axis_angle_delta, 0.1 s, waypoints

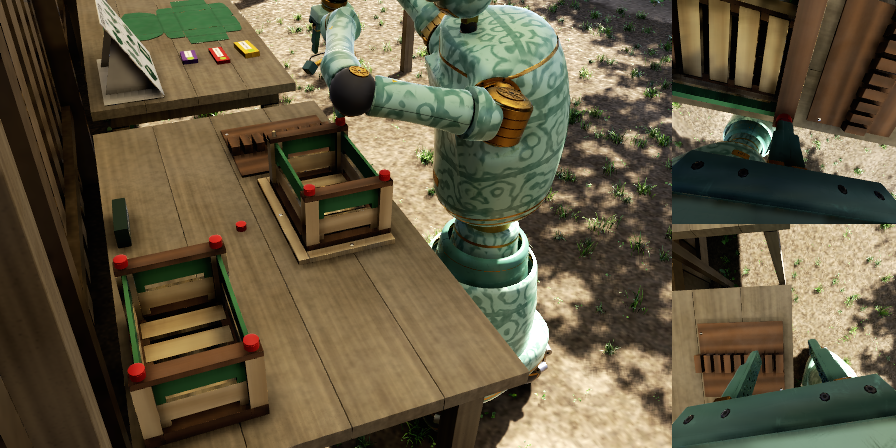R 411 -345 230, 12 -24 -96, -90 -43 -1, 66. L 404 -38 177, 0 0 -100, 25 -97 0, 0. Base. Camera 554 1379 869, -8 -81 -59, -100 10 0

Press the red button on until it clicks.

right position: 0.0 0.0 0.0; rotation: -0.30 -0.05 0.95 0.1
left position: 0.0 0.0 -1.2; rotation: 0.26 -0.94 0.20 0.1
base: 0.0 0.0 0.0
